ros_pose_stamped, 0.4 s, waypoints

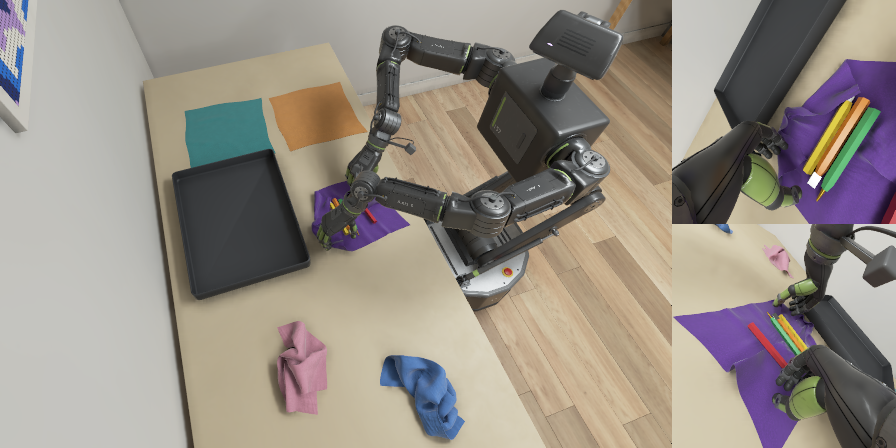R 519 -64 795, 0 2 -100, 87 50 1, 10, tips 15 34 125, 21 59 125, 4 59 125, -13 60 121, -27 62 109. L 653 88 806, -15 22 -96, -95 24 21, 56, tips 15 -11 125, 21 -82 126, 4 -82 125, -13 -83 122, -28 -85 109. Base. Camera 861 637 1835, -17 -49 -85, -95 32 0
right_pose: {position: {x: 0.5193, y: -0.0636, z: 0.7951}, orientation: {x: -0.502, y: -0.865, z: -0.007, w: 0.004}}
right_gripper: {position: 0.0100}
right_thumb: {thumb_x: 0.0150, thumb_y: 0.0343, thumb_z: 0.1246}
right_index: {index_x: 0.0208, index_y: 0.0591, index_z: 0.1250}
right_middle: {middle_x: 0.0037, middle_y: 0.0594, middle_z: 0.1251}
right_ring: {ring_x: -0.0127, ring_y: 0.0598, ring_z: 0.1214}
right_little: {little_x: -0.0272, little_y: 0.0623, little_z: 0.1092}
left_pose: {position: {x: 0.6533, y: 0.0881, z: 0.8058}, orientation: {x: -0.601, y: 0.788, z: 0.134, w: 0.005}}
left_gripper: {position: 0.0561}
left_thumb: {thumb_x: 0.0146, thumb_y: -0.0113, thumb_z: 0.1247}
left_index: {index_x: 0.0214, index_y: -0.0823, index_z: 0.1261}
left_middle: {middle_x: 0.0038, middle_y: -0.0824, middle_z: 0.1254}
left_ring: {ring_x: -0.0127, ring_y: -0.0825, ring_z: 0.1216}
left_little: {little_x: -0.0277, little_y: -0.0850, little_z: 0.1091}
base: {forward: 0.0000, left: 0.0000, turn_left: 0.000}

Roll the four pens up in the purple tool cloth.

right_pose: {position: {x: 0.5186, y: -0.0639, z: 0.7919}, orientation: {x: -0.501, y: -0.866, z: -0.007, w: 0.005}}
right_gripper: {position: 0.0105}
right_thumb: {thumb_x: 0.0160, thumb_y: 0.0337, thumb_z: 0.1248}
right_index: {index_x: 0.0208, index_y: 0.0593, index_z: 0.1251}
right_middle: {middle_x: 0.0037, middle_y: 0.0595, middle_z: 0.1252}
right_ring: {ring_x: -0.0127, ring_y: 0.0604, ring_z: 0.1215}
right_little: {little_x: -0.0272, little_y: 0.0624, little_z: 0.1092}
left_pose: {position: {x: 0.6335, y: 0.0832, z: 0.8193}, orientation: {x: -0.594, y: 0.788, z: 0.163, w: 0.000}}
left_thumb: {thumb_x: 0.0152, thumb_y: -0.0106, thumb_z: 0.1245}
left_index: {index_x: 0.0214, index_y: -0.0823, index_z: 0.1251}
left_middle: {middle_x: 0.0038, middle_y: -0.0825, middle_z: 0.1253}
left_ring: {ring_x: -0.0127, ring_y: -0.0825, ring_z: 0.1215}
base: {forward: 0.0001, left: -0.0002, turn_left: 0.000}
